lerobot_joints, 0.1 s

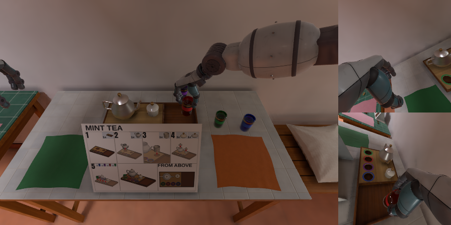R joints 110 40 -118 102 86 -39 12, 671 -83 186, -10 -12 -99, 60 78 -15, 46, tips 22 24 153, 30 89 154, 5 92 154. L joints 91 94 -79 118 70 -59 37, 557 537 343, -1 -1 -100, -99 -13 1, 70, tips 22 -13 154, 30 -103 154, 6 -103 154. Torso joints 547. Base. Head 0 49. Camera 135 0 723, 66 0 -75, 0 -100 0
{"right_j1.pos": 110.1, "right_j2.pos": 39.9, "right_j3.pos": -118.1, "right_j4.pos": 102.2, "right_j5.pos": 86.0, "right_j6.pos": -38.6, "right_j7.pos": 11.6, "right_grip.pos": 38, "right_thumb_x.pos": 21.9, "right_thumb_y.pos": 24.1, "right_thumb_z.pos": 153.2, "right_index_x.pos": 30.0, "right_index_y.pos": 89.0, "right_index_z.pos": 154.5, "right_middle_x.pos": 5.2, "right_middle_y.pos": 91.6, "right_middle_z.pos": 154.3, "left_j1.pos": 90.6, "left_j2.pos": 94.2, "left_j3.pos": -78.5, "left_j4.pos": 118.1, "left_j5.pos": 70.0, "left_j6.pos": -59.4, "left_j7.pos": 37.3, "left_grip.pos": 59, "left_thumb_x.pos": 21.6, "left_thumb_y.pos": -12.6, "left_thumb_z.pos": 153.5, "left_index_x.pos": 29.5, "left_index_y.pos": -102.9, "left_index_z.pos": 154.2, "left_middle_x.pos": 6.1, "left_middle_y.pos": -103.5, "left_middle_z.pos": 154.4, "t1.pos": 546.8, "forward.pos": 0.0, "left.pos": 0.0, "turn_left.pos": 0.0, "pan.pos": 0.0, "tilt.pos": 48.7}

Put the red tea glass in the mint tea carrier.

{"right_j1.pos": 108.7, "right_j2.pos": 35.1, "right_j3.pos": -116.7, "right_j4.pos": 101.4, "right_j5.pos": 87.3, "right_j6.pos": -38.3, "right_j7.pos": 9.0, "right_grip.pos": 26, "right_thumb_x.pos": 23.6, "right_thumb_y.pos": 46.1, "right_thumb_z.pos": 149.0, "right_index_x.pos": 29.9, "right_index_y.pos": 75.5, "right_index_z.pos": 151.4, "right_middle_x.pos": 5.8, "right_middle_y.pos": 82.9, "right_middle_z.pos": 152.0, "left_j1.pos": 90.5, "left_j2.pos": 94.1, "left_j3.pos": -78.7, "left_j4.pos": 118.1, "left_j5.pos": 69.9, "left_j6.pos": -59.3, "left_j7.pos": 37.3, "left_grip.pos": 59, "left_thumb_x.pos": 21.6, "left_thumb_y.pos": -12.2, "left_thumb_z.pos": 153.5, "left_index_x.pos": 29.5, "left_index_y.pos": -102.2, "left_index_z.pos": 154.2, "left_middle_x.pos": 6.1, "left_middle_y.pos": -103.7, "left_middle_z.pos": 154.3, "t1.pos": 547.7, "forward.pos": -0.1, "left.pos": 0.1, "turn_left.pos": 0.0, "pan.pos": 0.0, "tilt.pos": 48.6}
